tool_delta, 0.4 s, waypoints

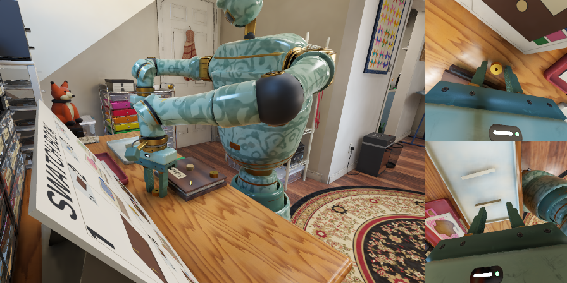R -258 208 840, 0 100 0, 79 0 62, 44. L -144 302 505, -1 100 0, -86 -1 52, 38. Base. Camera 317, 1 31 95, 100 -2 0

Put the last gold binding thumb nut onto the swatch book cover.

R500500500 L500500497500500500462 B500500500
